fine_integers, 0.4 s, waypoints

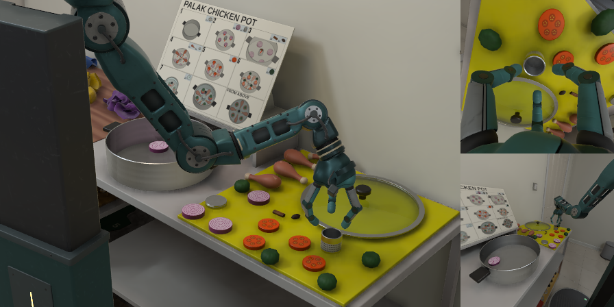R 379 -382 94, 0 1 -100, 14 99 1, 59, tips 0 -38 152, 33 19 152, -33 19 153. Base. Camera -947 -932 978, 76 47 -46, 53 -85 1
37895,-38219,9371,2132,31299,132,5932,0,-3811,15215,3265,1885,15237,-3298,1904,15260,0,0,0

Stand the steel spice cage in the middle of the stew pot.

37581,-39317,9059,2412,31303,8,5950,0,-3834,15238,3222,1918,15238,-3299,1862,15261,-1,0,1
